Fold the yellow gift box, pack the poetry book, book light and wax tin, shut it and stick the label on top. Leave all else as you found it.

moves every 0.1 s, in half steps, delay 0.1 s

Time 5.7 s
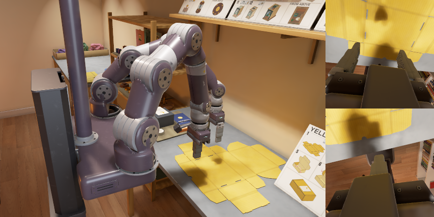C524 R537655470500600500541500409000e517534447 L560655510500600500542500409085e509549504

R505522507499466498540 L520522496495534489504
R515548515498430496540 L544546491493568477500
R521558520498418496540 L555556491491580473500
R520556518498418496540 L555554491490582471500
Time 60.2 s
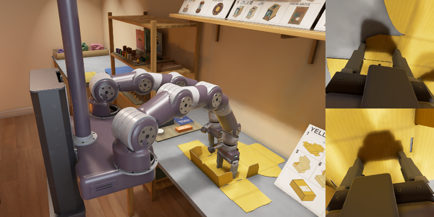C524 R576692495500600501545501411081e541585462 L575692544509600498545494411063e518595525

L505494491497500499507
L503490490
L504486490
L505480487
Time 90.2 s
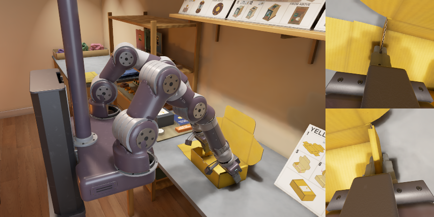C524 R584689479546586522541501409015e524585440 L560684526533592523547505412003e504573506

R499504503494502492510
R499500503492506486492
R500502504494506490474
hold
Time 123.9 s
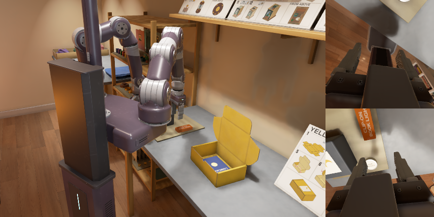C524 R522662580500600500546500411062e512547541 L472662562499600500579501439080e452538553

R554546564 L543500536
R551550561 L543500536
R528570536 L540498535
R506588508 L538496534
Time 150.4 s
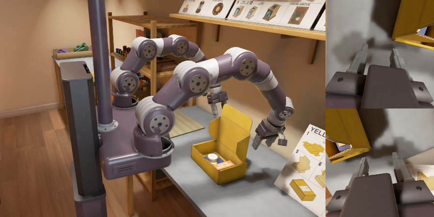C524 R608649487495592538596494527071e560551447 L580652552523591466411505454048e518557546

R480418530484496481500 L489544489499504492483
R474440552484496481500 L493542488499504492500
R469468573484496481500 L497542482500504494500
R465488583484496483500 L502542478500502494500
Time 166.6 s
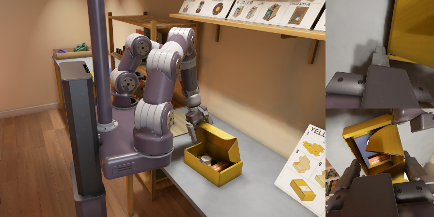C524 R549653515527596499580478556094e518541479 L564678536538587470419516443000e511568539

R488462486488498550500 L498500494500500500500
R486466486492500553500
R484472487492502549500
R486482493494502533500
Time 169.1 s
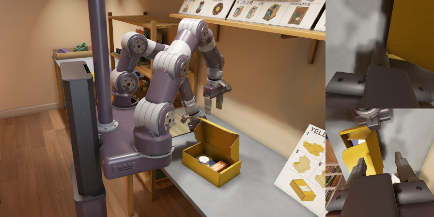C524 R561628526506600505577492563066e526533473 L559678536540587472423515438000e506566537

hold
R477512481497500503514
R458528465493498509500
R448544457487498516500
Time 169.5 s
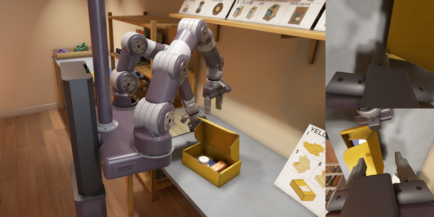C524 R559629524505600504577493563070e525532473 L559678536540587472423515438000e506566538

R444556454484500519500
R448562457483500518500
R454562462486500512500
R458562465487498505500
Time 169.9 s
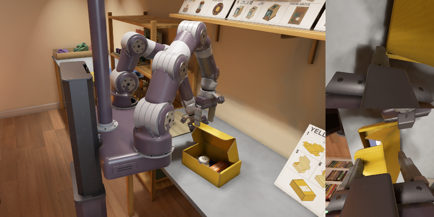C524 R548641515493600494577509563080e526536476 L559678535540587472423515438000e506566538

R464562469493498494500
R473554476504500477500
R481542484513500464500
R488534492518500465500
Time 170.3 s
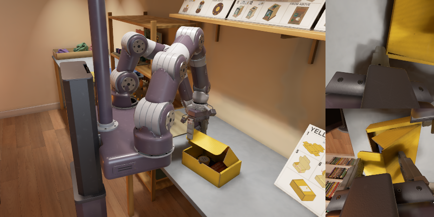C524 R541655509498599489577508563080e523540480 L559678536540587472423515438000e506566538

R493530499518500471500
R500524504513500479500
R506520508509498485500
R505512507505498491500
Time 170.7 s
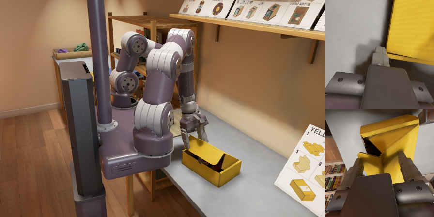C524 R539662508521598500577484562080e517542480 L559678535540587472423515438000e506566538

R501502502503500497500
hold
hold
R507504508499500503500
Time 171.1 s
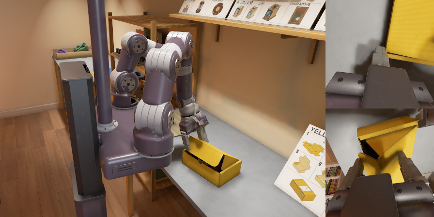C524 R540663509524597502575479562080e516544480 L559678535540587472423515438000e506566538

R517510515497502503500
R519512516495502504500
R515512511496500506500
R509512507
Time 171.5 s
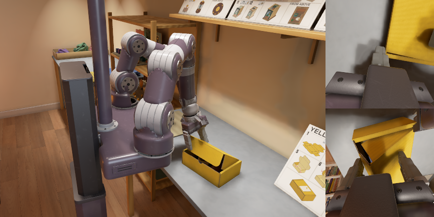C524 R543665511522598499576483562080e519546483 L559678536540587472423515438000e506566538

R506510504502500499500
R503506501
hold
R500502500
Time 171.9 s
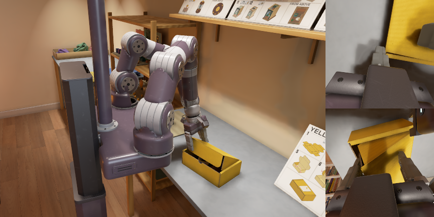C524 R544667513520598499577485563080e521548485 L559678536540587473423516438000e506566538

hold
hold
R499506498501500497500
R497512497503502497500
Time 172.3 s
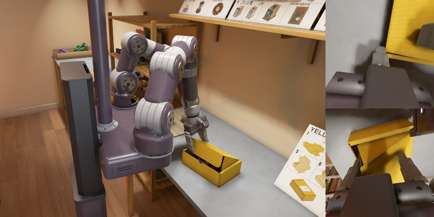C524 R544667513520598499576485563080e521548485 L559678536540587472423515438000e506566538

R493512494500502500500
R493510492497500503513
R488510487494500507500
R483508485491500510500
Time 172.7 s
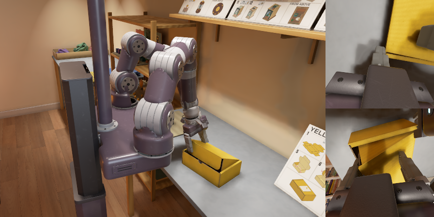C524 R544669512521598500577484562094e520550485 L559678536540587472423515438000e506566538

R482514483492500512500
R488520487495500513500
R492522490496500512500
R494522492496500510500
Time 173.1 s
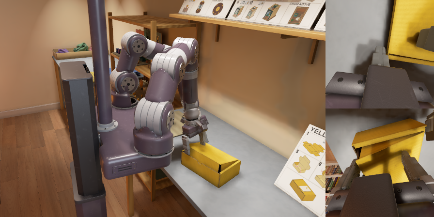C524 R541672510513599496578492562094e522551487 L559678535540587472423515438000e506566538

R497518493497500508500
R498516494499500507500
R498510494
L499500498
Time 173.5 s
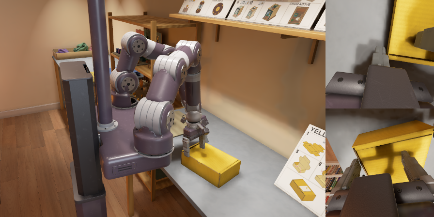C524 R541675510508600495578497563094e525553488 L559678535540587472423515438000e506566538

hold
hold
R497480493 L499478524519494505500
R501450493499500503500 L495452545537488511500
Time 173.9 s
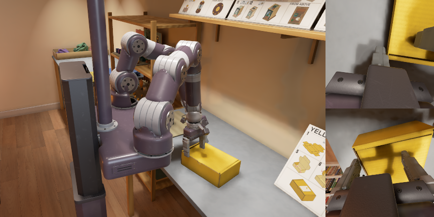C524 R541675510508600496578496563093e525553488 L559678535540587472423515438000e506567538

R521432489515508500500 L485428543540488514500
R538432482531516496500 L476416531538490515500
R538444482532518493500 L481430516525498514500
R530458488526516494500 L491454504510506513500
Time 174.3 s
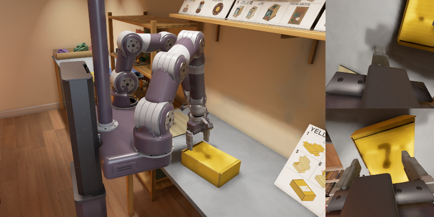C524 R545663508509599507581489557094e526542479 L556665545533594501427526438000e506549533

R527462493524516495500e492480445 L494466502502510514500
R533468491523520493460e473502423 L483472505500512515500
R539480484524528490460 L455480506499516518500
R543492478523532486460e482526447 L435484509500520522500e501484513
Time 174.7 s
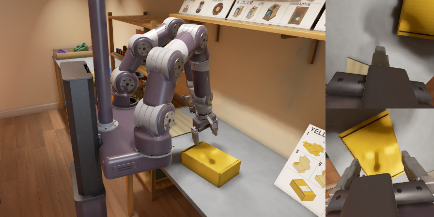C524 R553654507517596524587474542093e524537466 L555656546524597503420521444000e514536535

R547500478521530476466 L425486513501520523500
R551502481517528467500e488526486 L425486518501520523500e489490505
R551502483509526464500e486532497 L428488519501520523500e476486510
R547500483503524460500 L439488514501516519500e479490506
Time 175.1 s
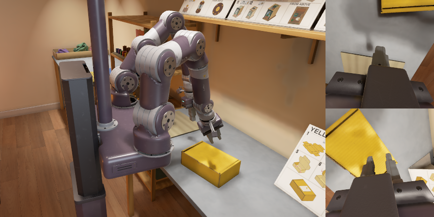C524 R564653503539586533588455516028e521542458 L540652549509600500410508457000e511530538

R547500483497520456500 L466492507500508511500e490494502
R549500482492520454500 Le498498501
R549500482487520453500 L497500499501500502500
R549500482484522450500
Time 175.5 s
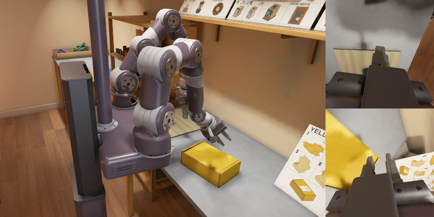C524 R575654499568569523571429503028e521549465 L533651552501600500407500464000e508529539

R550500484481526447500
R548498485481530447500
R548494485482534447500
R548490485488542444500
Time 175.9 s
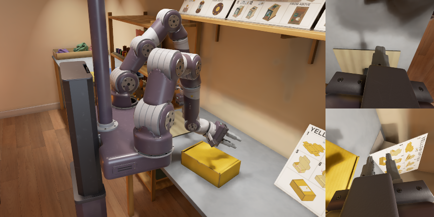C524 R587653495591541499541409504028e524564477 L532651551500600500407500464000e508529539

R548486485498554442500
R539488484504550451500
R517494489502528473500
hold
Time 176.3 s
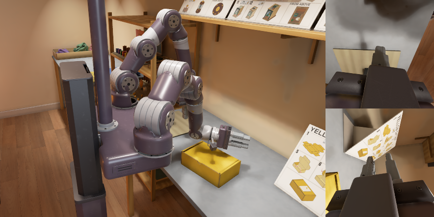C524 R598651492593504463504400501028e528587486 L532651552500600500407500464000e508529539

hold
hold
B500501500
B499505501
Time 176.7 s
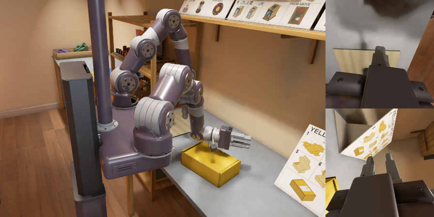C524 R598650492592500460500400500028e529590486 L532651551500600500407500464000e508529539

B497511501
R496498502 B495517502
B493524503
B491530504
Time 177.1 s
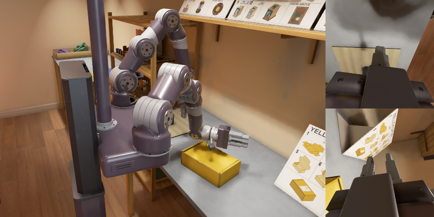C524 R596651495592501461501400500028e526590490 L530651555500600500407500463000e505529543

B490536505
B489541506
B487546506
B485551507
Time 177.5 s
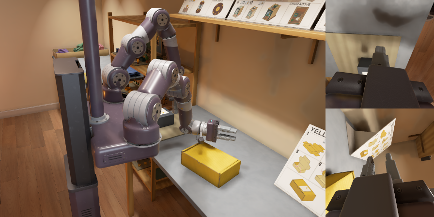C524 R585651510593500462501400500028e516590504 L518651569500600500408500462000e494529556

B484556507
L496498500 B483559508
B482562508
B482565509
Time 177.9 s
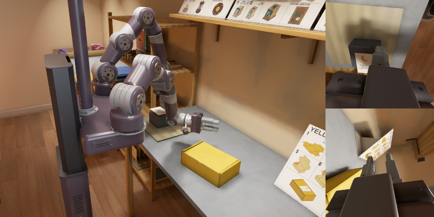C524 R568651533593500464500400500028e500590525 L500651590500600500408500460000e476529577

B481566509
B480568509
B480568509
B480568509
